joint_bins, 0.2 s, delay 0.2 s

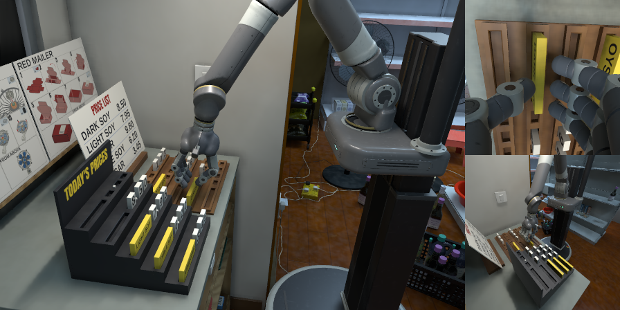R joints -11 32 -2 116 -12 26 16, 581 74 930, 17 -2 -98, 97 -14 17, 16, tips 0 -21 176, 30 19 178, 0 19 178, -30 19 178. Torso joints 822. Base. Camera 478 1088 1541, -1 -89 -46, -100 -1 4

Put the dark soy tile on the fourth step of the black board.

128 132 128 127 129 125 129 28 128 128 128 128 128 128 128 128 128 128 128 128 128 128 128 128
